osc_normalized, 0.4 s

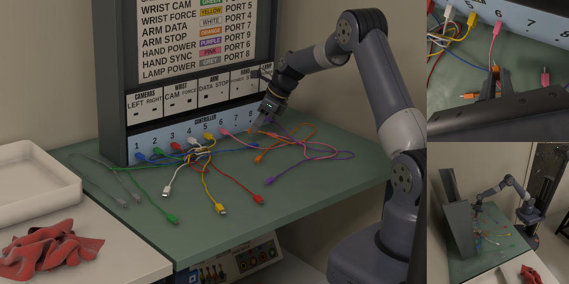R 683 -97 63, 36 27 -90, 59 -81 -1, 12. Base. Camera -600 1120 795, 71 -58 -40, -63 -78 2

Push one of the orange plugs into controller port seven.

[0.236, -0.048, -0.093, -0.001, -0.006, -0.773, 1.00, 0.000, 0.000, 0.000]
